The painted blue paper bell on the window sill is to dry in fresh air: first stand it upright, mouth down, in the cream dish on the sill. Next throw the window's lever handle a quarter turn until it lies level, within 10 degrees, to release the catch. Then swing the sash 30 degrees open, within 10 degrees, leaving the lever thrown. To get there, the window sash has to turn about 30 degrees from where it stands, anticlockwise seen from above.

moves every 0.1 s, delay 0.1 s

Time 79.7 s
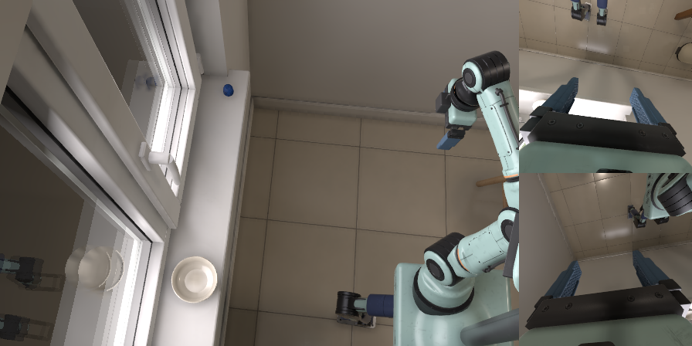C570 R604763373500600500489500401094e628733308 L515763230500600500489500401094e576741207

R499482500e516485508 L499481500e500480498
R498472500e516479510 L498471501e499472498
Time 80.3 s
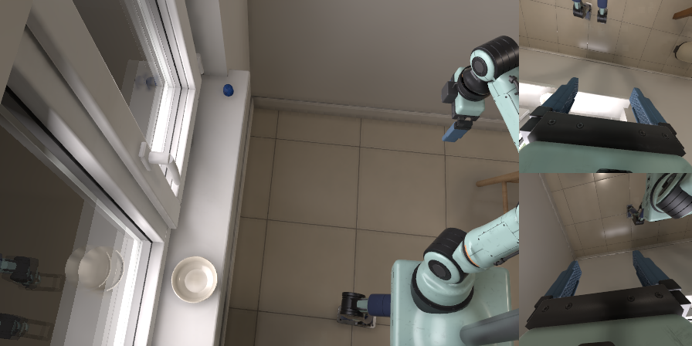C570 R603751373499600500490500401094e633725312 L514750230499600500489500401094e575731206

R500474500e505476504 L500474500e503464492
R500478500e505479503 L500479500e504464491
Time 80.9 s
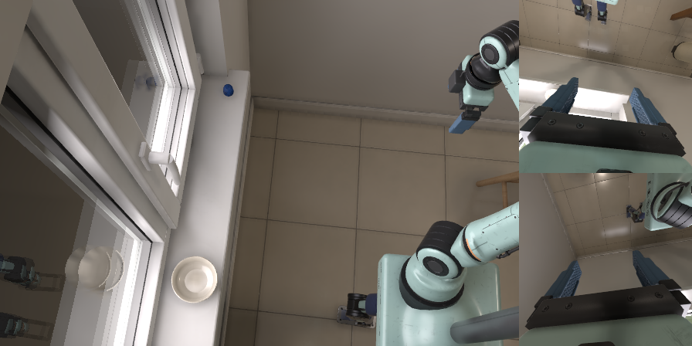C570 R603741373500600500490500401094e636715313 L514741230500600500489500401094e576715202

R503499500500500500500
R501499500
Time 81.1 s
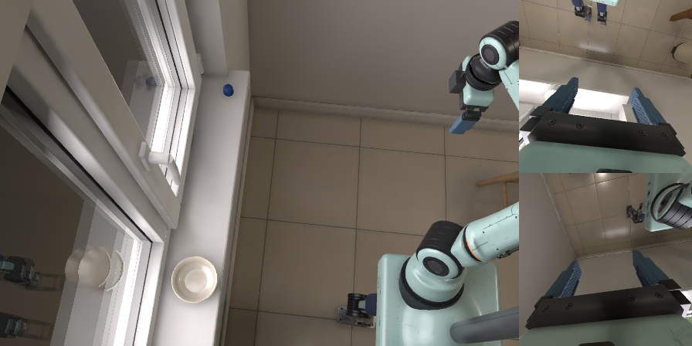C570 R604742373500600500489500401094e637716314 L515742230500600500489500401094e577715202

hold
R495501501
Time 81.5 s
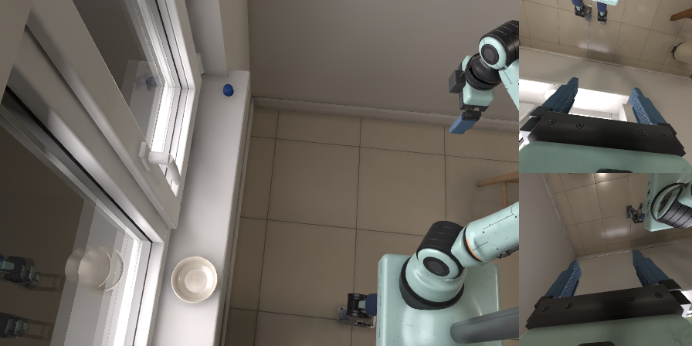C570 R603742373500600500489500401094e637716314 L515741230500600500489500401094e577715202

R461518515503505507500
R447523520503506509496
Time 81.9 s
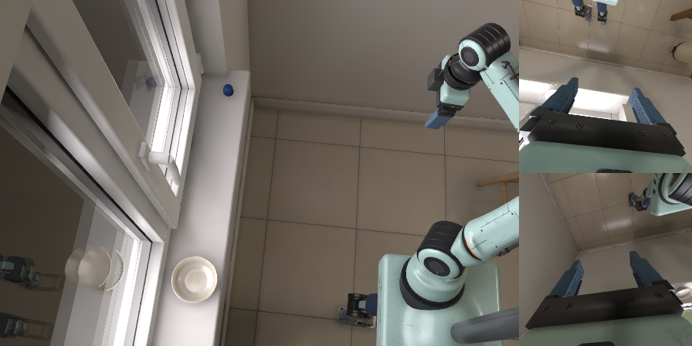C570 R591747378493600503484502401084e634715316 L515741230500600500489500401094e577715202

R434529524505508513500
R434529524505508513496
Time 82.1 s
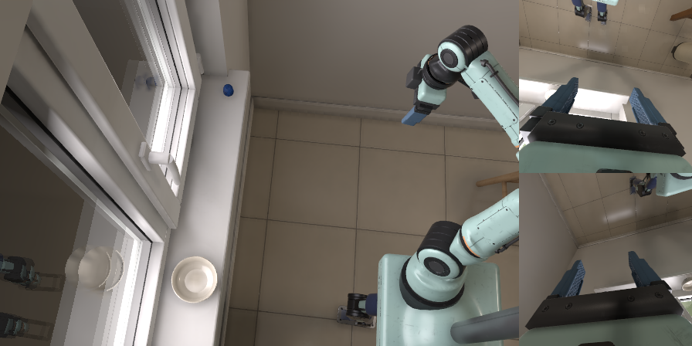C570 R580752382487599506480503402080e631714319 L515741230500600500489500401094e577715202

R433529525505508513500
R433529525505508513496
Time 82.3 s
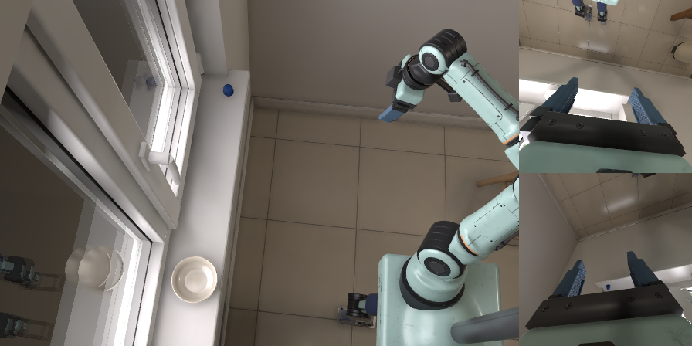C570 R570757385480598509475504403076e628714322 L515741230500600500489500401094e577715202

R433529526506509513500
R433529525506509513496
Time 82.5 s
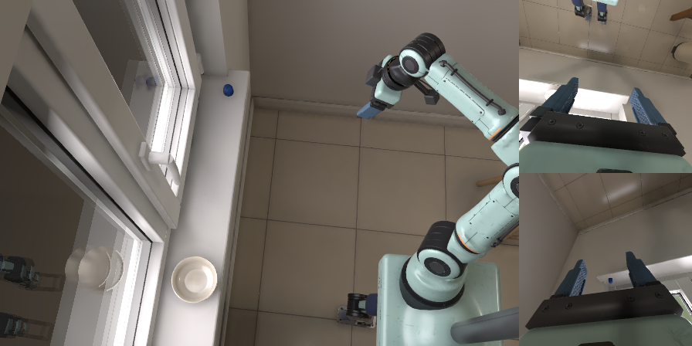C570 R559762390474596513470505405072e624713325 L515741230500600500489500401094e577715202

R433528525506508513500
R434528525505508513496
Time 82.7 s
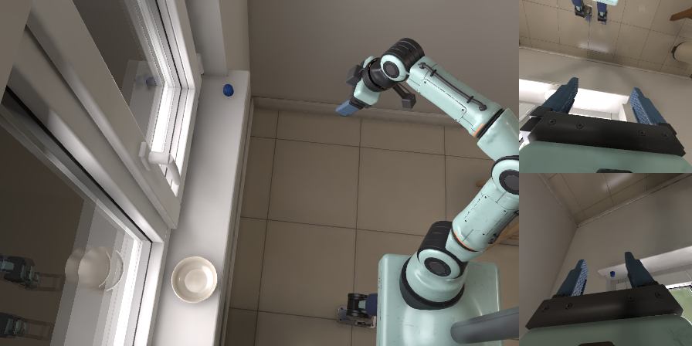C570 R548767394468593517465505407068e619713328 L515741230500600500489500401094e577715202

R434528526505508513500
R434528526505508513496
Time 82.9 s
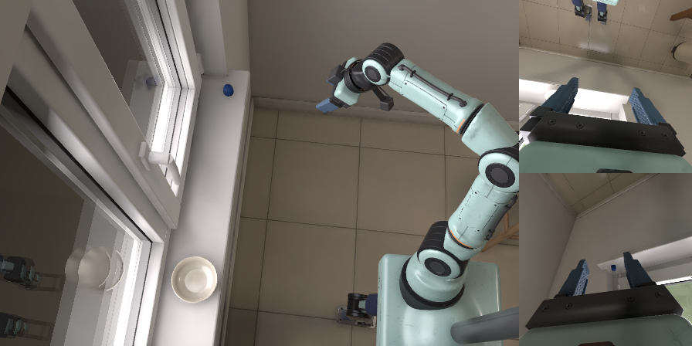C570 R537771398463590521461505408064e614714332 L515741230500600500489500401094e577715202

R433528526506508513500
R433528526506508513496
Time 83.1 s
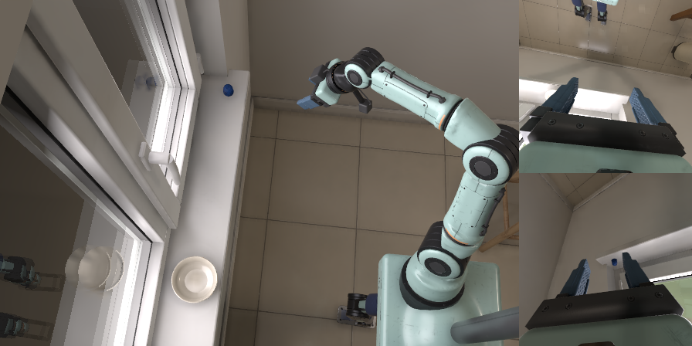C570 R526776402458587525456504410060e607715336 L515741230500600500489500401094e577715202

R434528526506508513500
R435527525505508513496
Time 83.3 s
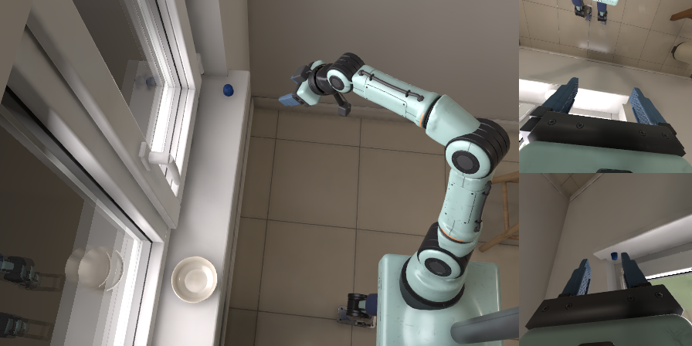C570 R515781406453583530452504413056e600717340 L515741230500600500489500401094e577715202

R437526524505508513500
R442524522505507511500
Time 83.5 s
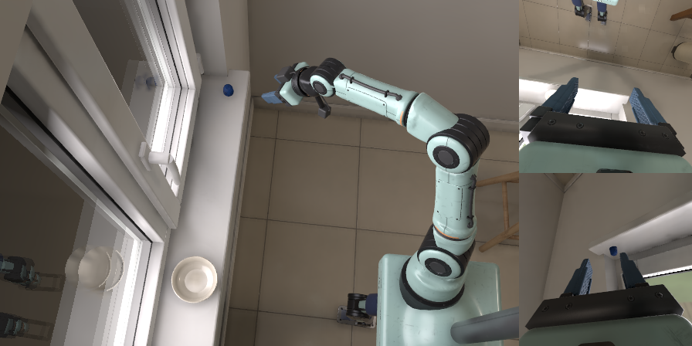C570 R505785410449579534447503415052e593720344 L515741230500600500489500401094e577715202

R455519518504506509500
R468513513503504506500
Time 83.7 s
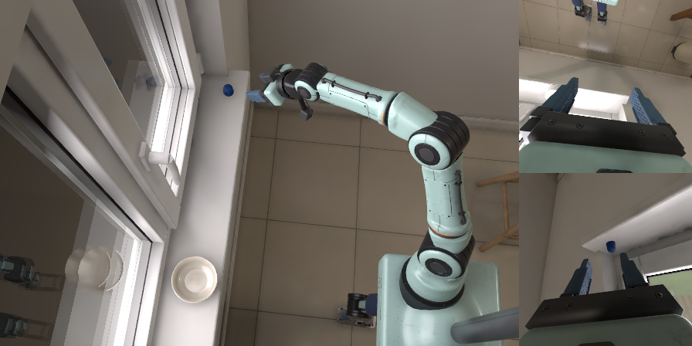C570 R495790414446575538444501417052e586724347 L515741230500600500489500401094e577715202

R480507509502502505500
R487504506
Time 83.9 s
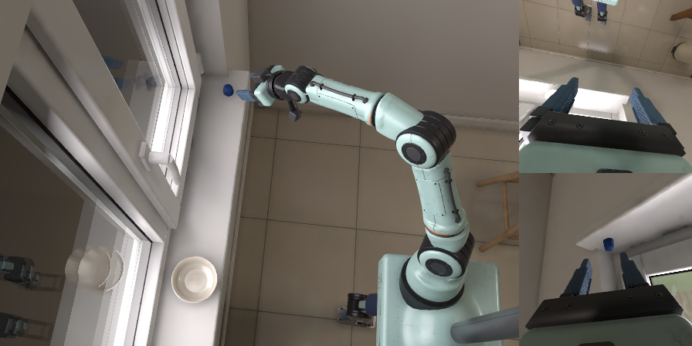C570 R490792416444572540442501419052e581726348 L515741230500600500489500401094e577715202

R492503504501501502500
hold
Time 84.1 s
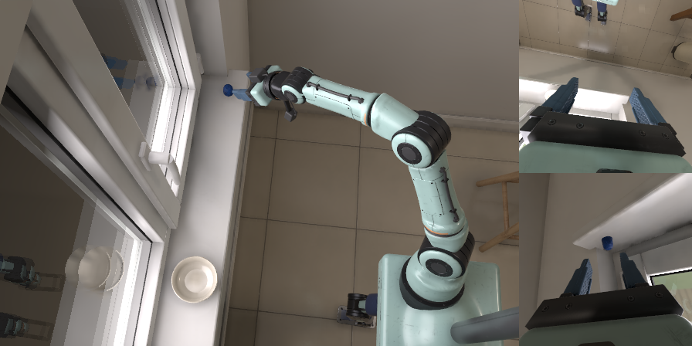C570 R488792417443571541442500419052e579728349 L515741230500600500489500401094e577715202

hold
hold
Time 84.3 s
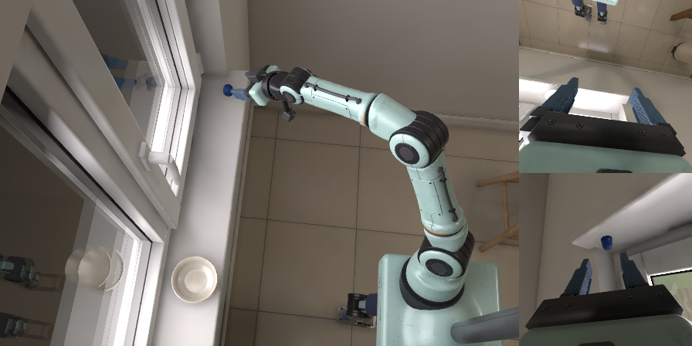C570 R487793417443571542441500419052e578728349 L515741230500600500489500401094e577715202

R499501500500500500497
R493508503500500500496
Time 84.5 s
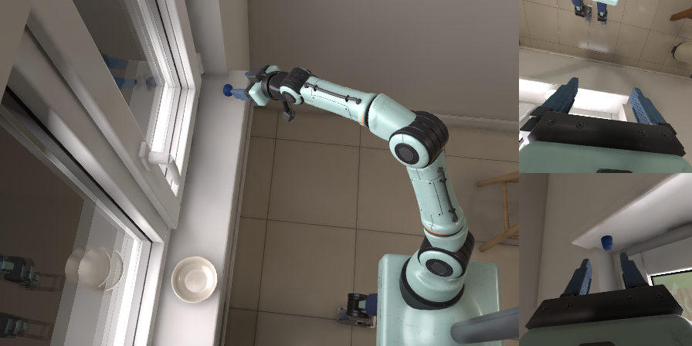C570 R487793417443571542441500419052e578728349 L515741230500600500489500401094e577715202

R486517507
R480525511500500500497
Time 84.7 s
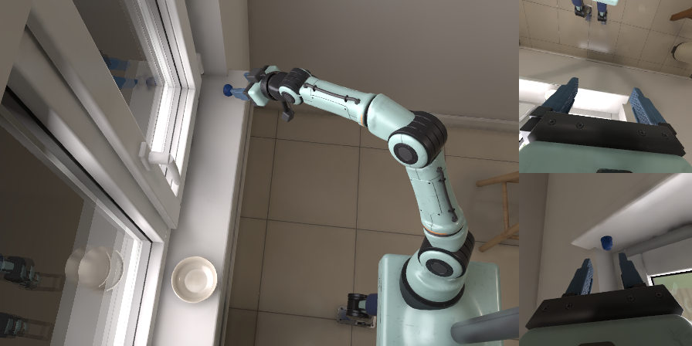C570 R486794417443571542441500419048e577729350 L515741230500600500489500401094e577715202

R477528513
R480526512500500500497
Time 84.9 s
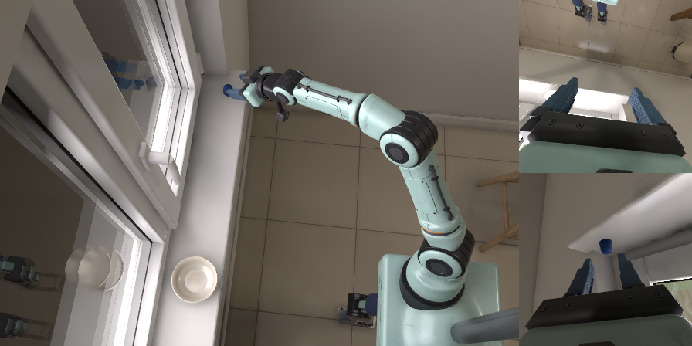C570 R483798419443571542441500419045e574732351 L515741230500600500489500401094e577715202

R483521509
R487516508
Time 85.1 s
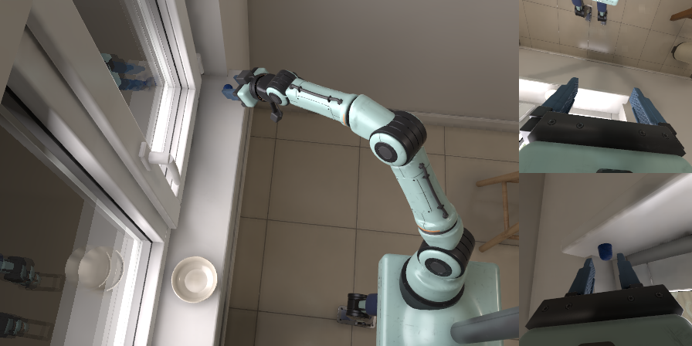C570 R479803421443571542441500419042e570736353 L515741230500600500489500401094e577715202

R489513507
R493509505
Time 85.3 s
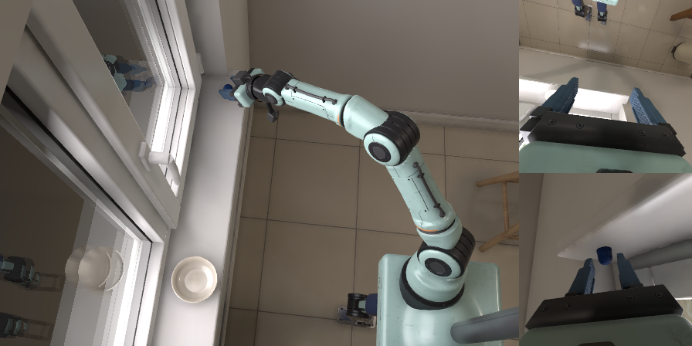C570 R477805422443571541441500419042e567739354 L515741230500600500489500401094e577715202

hold
hold
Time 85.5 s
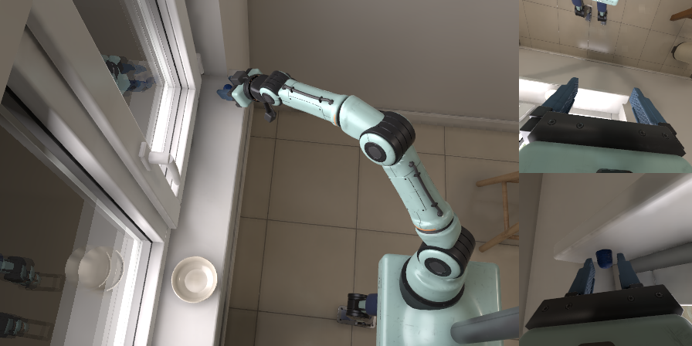C570 R476807423443571541441500419042e566741355 L515741230500600500489500401094e577715202

R500500500500500500497
R500500500500500500496
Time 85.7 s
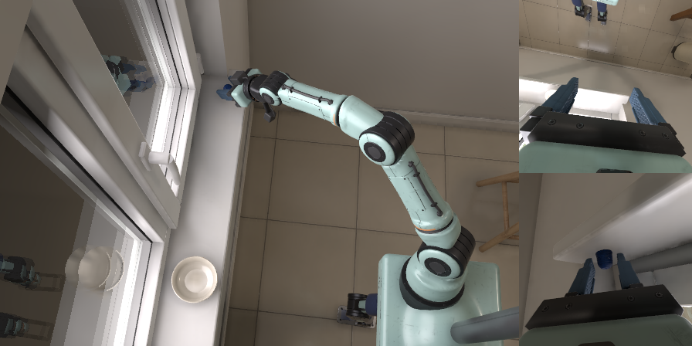C570 R476807423443571542441500419041e566741356 L515741230500600500489500401094e577715202

hold
R500500500500500500497
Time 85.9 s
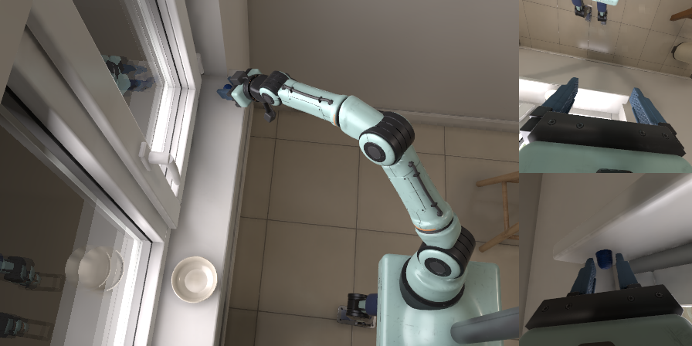C570 R476807423443571542441500419038e566741356 L515741230500600500489500401094e577715202

hold
R500500500500500500497
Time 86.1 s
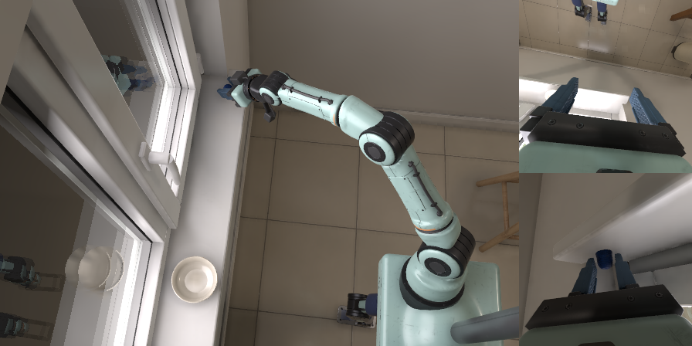C570 R476807423443571542441500419035e566741356 L515741230500600500489500401094e577715202

hold
R500500500500500500497
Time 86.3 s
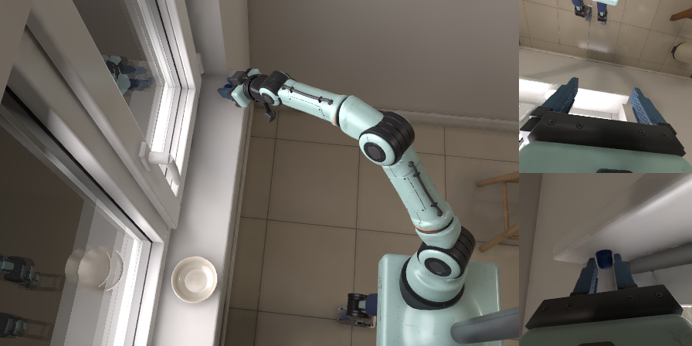C570 R476807423443571542441500419032e566741356 L515741230500600500489500401094e577715202

hold
R500500500500500500497
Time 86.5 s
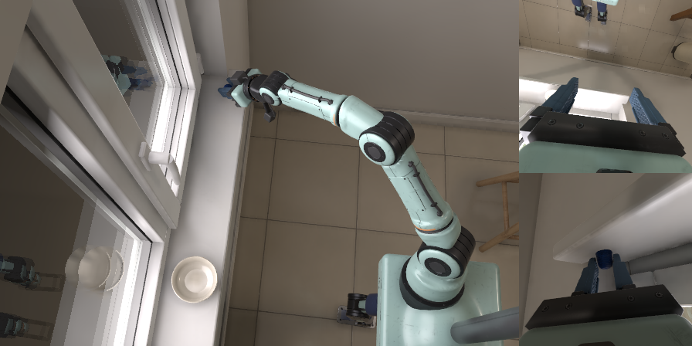C570 R476807423443571542441500419029e566741356 L515741230500600500489500401094e577715202

hold
hold
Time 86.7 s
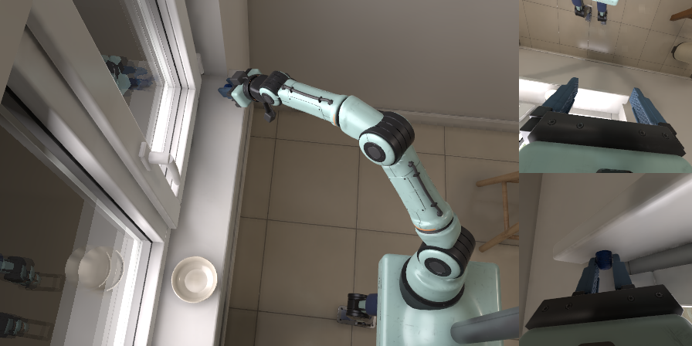C570 R476807423443571542441500419027e566741356 L515741230500600500489500401094e577715202

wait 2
R499488490
R498475480
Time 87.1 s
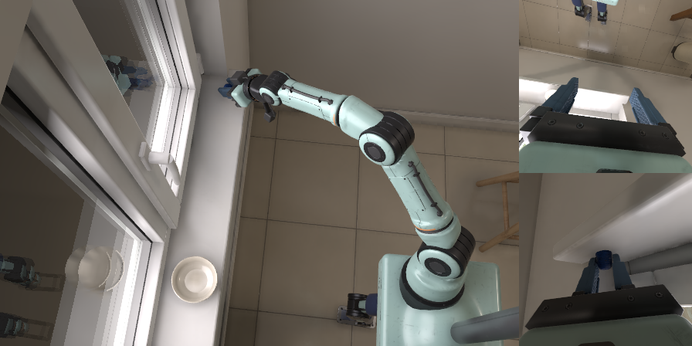C570 R476807423443571542441500419027e566741356 L515741230500600500489500401094e577715202

R496462466500499500500
R495460456500497500500
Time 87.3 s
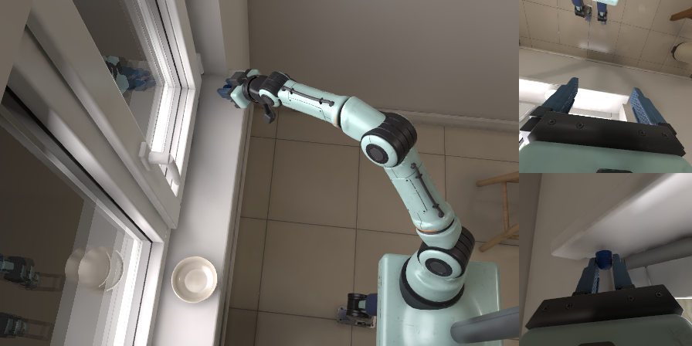C570 R476802420443571541441500419027e566739354 L515741230500600500489500401094e577715202

R494466445500493500500
R493476436500489500500
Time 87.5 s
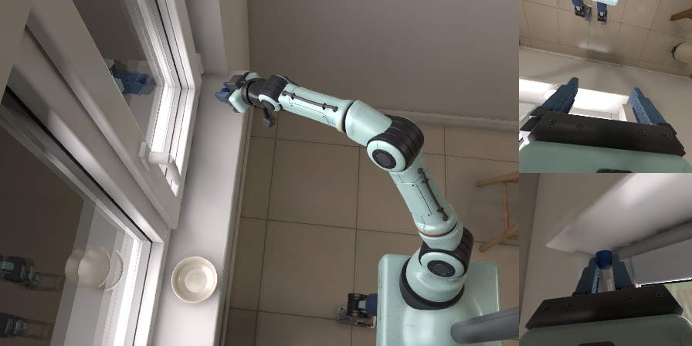C570 R475796412442571541443500418027e568734350 L515741230500600500489500401094e577715202

R492487430500485500500
R491494426500483500500
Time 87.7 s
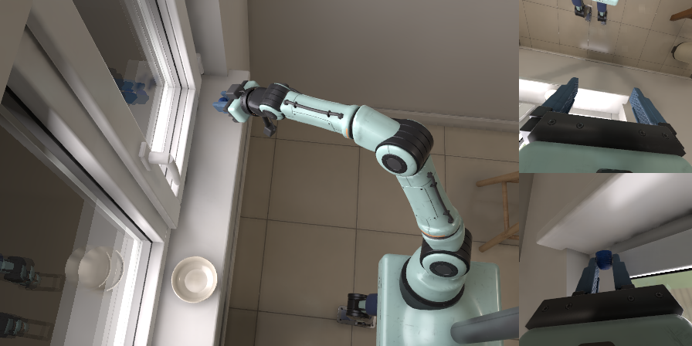C570 R474792402439571537448500415027e571730346 L515741230500600500489500401094e577715202

R491499425500481500500
R490500424500481500500
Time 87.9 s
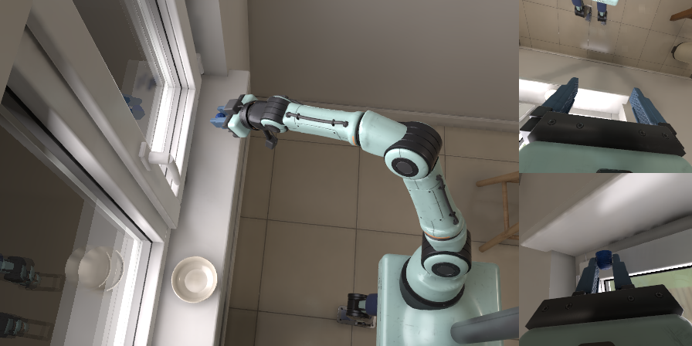C570 R472791390436570531457500410027e574726343 L515741230500600500489500401094e577715202

R491501423500481499500
R491501424500481499500
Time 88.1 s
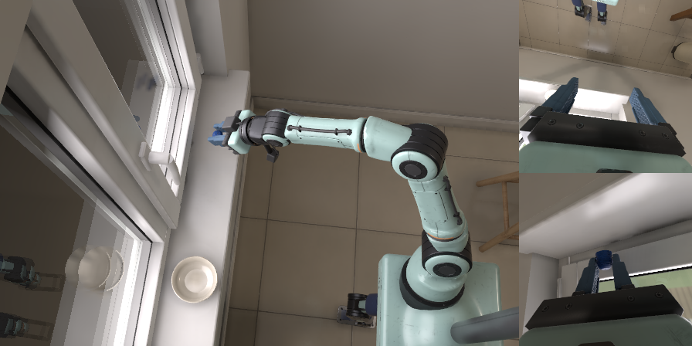C570 R471791377433570524467500406027e576724341 L515741230500600500489500401094e577715202

R492501423499480500500
R492501424499480500500
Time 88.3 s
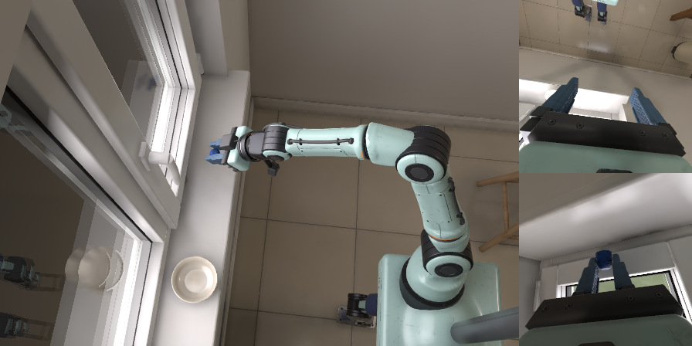C570 R469791365431571517477501403027e577723339 L515741230500600500489500401094e577715202

R492501424500480500500
R492501423500480500500
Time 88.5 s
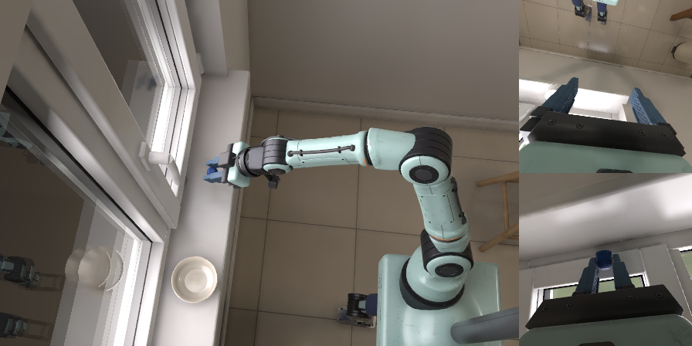C570 R468791352430571508488500401027e578722338 L515741230500600500489500401094e577715202

R492501423500480500500
R492501423500481500500
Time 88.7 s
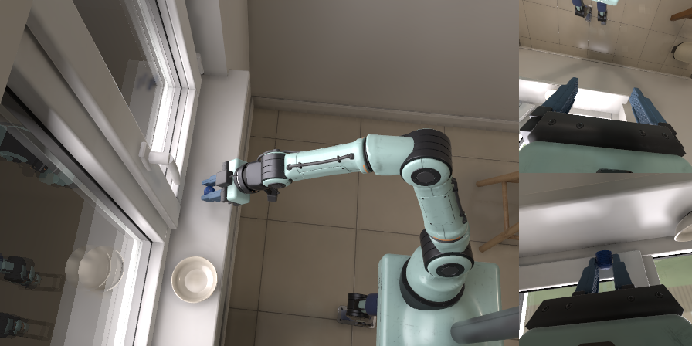C570 R467791340429571501500500400027e578721337 L515741230500600500489500401094e577715202

R493501424500481500500
R493501424500481500500
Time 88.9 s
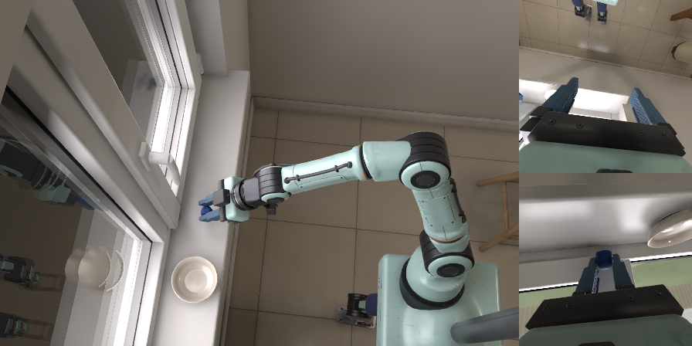C570 R465792327430571493511500401027e576722335 L515741230500600500489500401094e577715202

R494501425499481500500
R494500428499482500500
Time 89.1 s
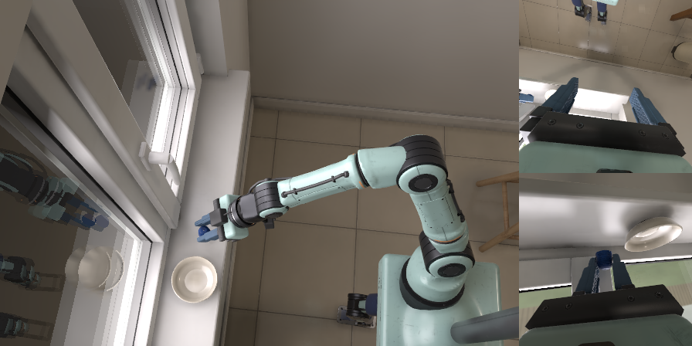C570 R464792315431571485521501402027e574722334 L515741230500600500489500401094e577715202

R495500439500485500500
R496500452500488500500
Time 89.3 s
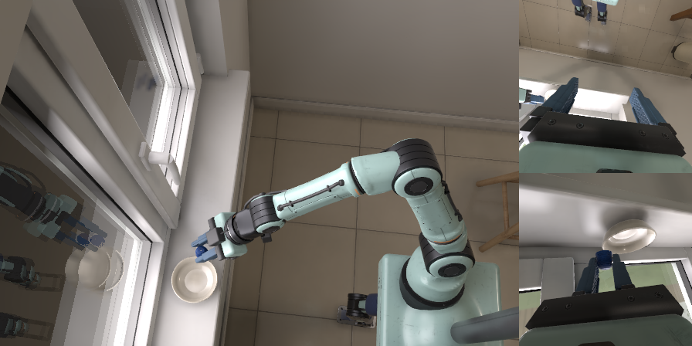C570 R463792303433571478531500405027e571723332 L515741230500600500489500401094e577715202

R497501468500492500500
R498500479500495500500
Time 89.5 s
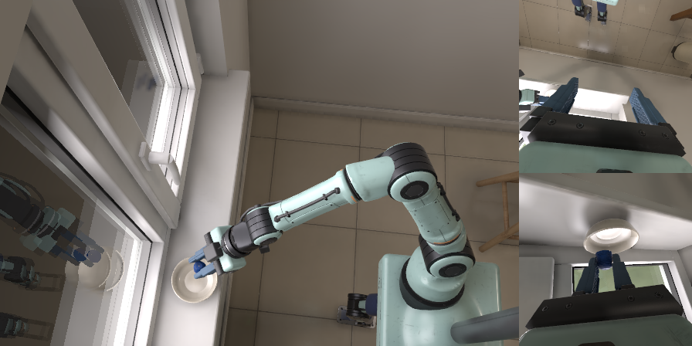C570 R463792295434571474537500407027e569724331 L515741230500600500489500401094e577715202

R499500489500497500500
hold
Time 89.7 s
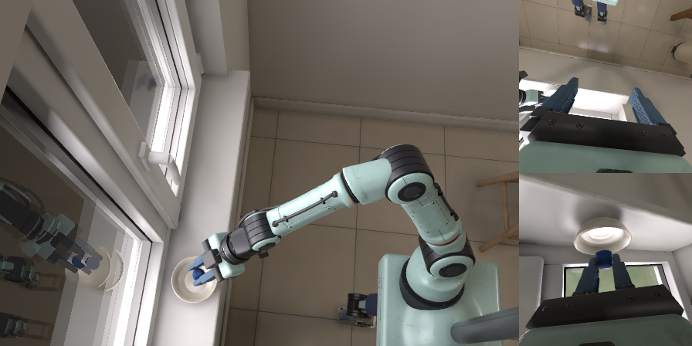C570 R462792292435571472540500408027e568724330 L515741230500600500489500401094e577715202

hold
hold
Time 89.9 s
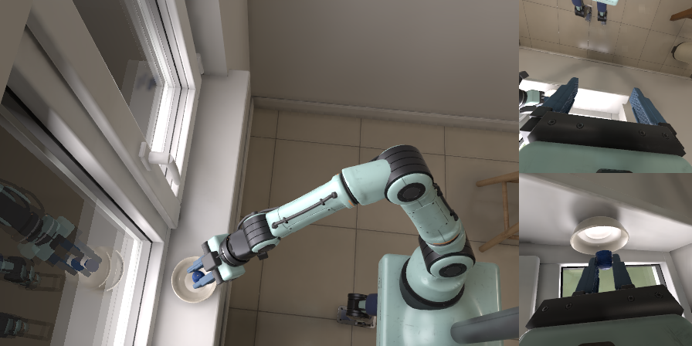C570 R462792291435571472541500409027e567724330 L515741230500600500489500401094e577715202

R496512501
R493524501
R492533501
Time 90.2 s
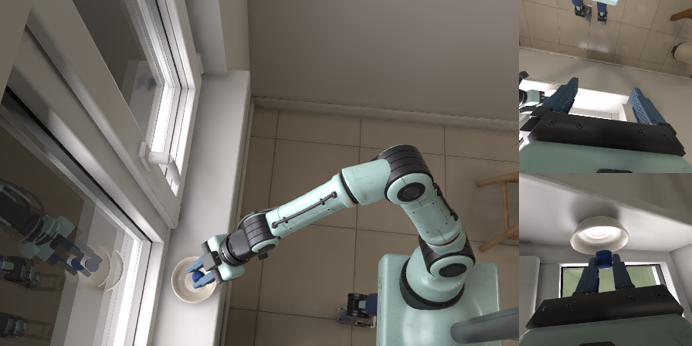C570 R462792291435571471541500409027e567724330 L515741230500600500489500401094e577715202

R493533501
R496526500
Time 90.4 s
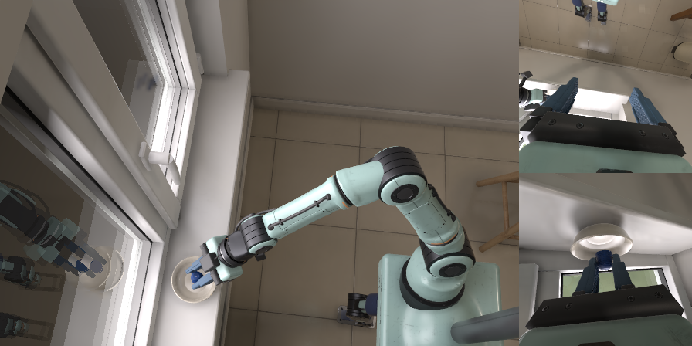C570 R461798291435571472541500409027e564726329 L515741230500600500489500401094e577715202

R499519500
R500511500
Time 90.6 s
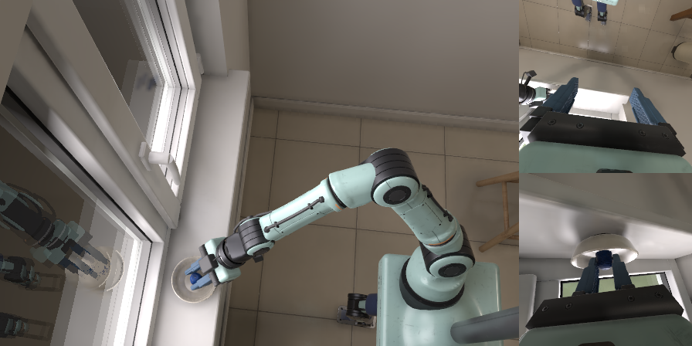C570 R460803291435571471541500409027e562728329 L515741230500600500489500401094e577715202

hold
R500502501
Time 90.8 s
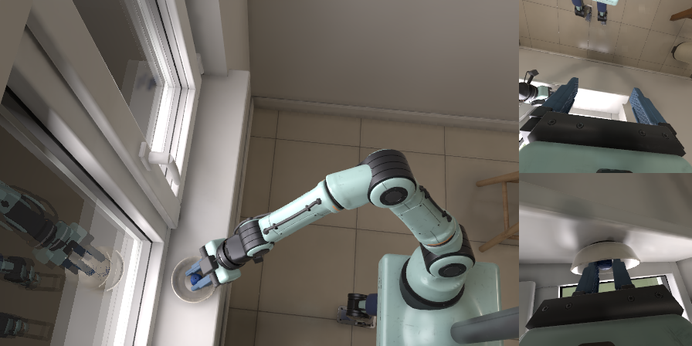C570 R460805291435571471541500409027e561729329 L515741230500600500489500401094e577715202

hold
hold
R500501500500500500516
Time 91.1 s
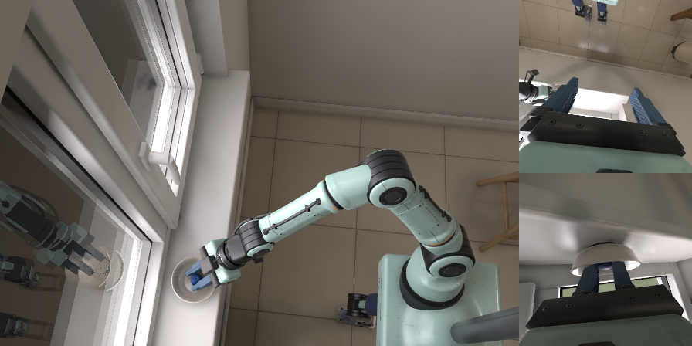C570 R460805291435571471541500409027e561729329 L515741230500600500489500401094e577715202

hold
hold
